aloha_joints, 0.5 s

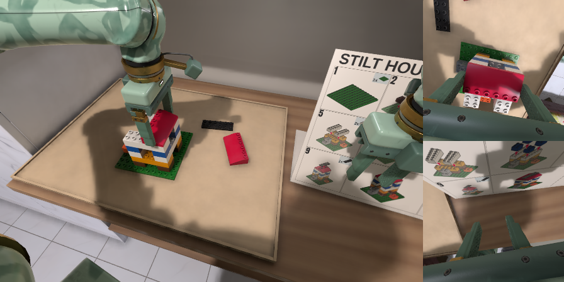R joints 106 33 -83 106 135 -121 -79, 496 -126 130, 0 0 -100, 23 -97 0, 43. L joints 126 65 -105 124 135 -109 15, 436 288 131, 0 0 -100, -97 -24 0, 94. Torso joints 210. Base. Head 27 48. Camera 193 35 441, 60 30 -74, 45 -89 0
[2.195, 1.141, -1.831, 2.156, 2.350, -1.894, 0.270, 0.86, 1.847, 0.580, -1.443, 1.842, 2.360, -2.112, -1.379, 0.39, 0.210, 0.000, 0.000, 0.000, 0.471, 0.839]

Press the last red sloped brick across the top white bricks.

[2.202, 1.142, -1.829, 2.160, 2.358, -1.901, 0.276, 0.98, 1.849, 0.580, -1.443, 1.843, 2.362, -2.113, -1.378, 0.39, 0.210, 0.000, 0.000, 0.000, 0.470, 0.839]
